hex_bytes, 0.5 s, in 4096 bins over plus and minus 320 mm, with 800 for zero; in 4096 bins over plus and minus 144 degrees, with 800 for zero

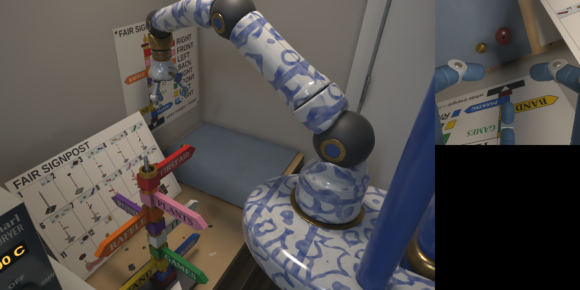R -168 451 952, 0 100 0, -99 0 -13, 55, tips 0 -36 137, 31 18 137, -31 18 137. Base. Camera 715, 0 54 84, 100 -1 0

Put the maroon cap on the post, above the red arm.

7CD7D2B818038017F49C3800800800800800800800800800800800800
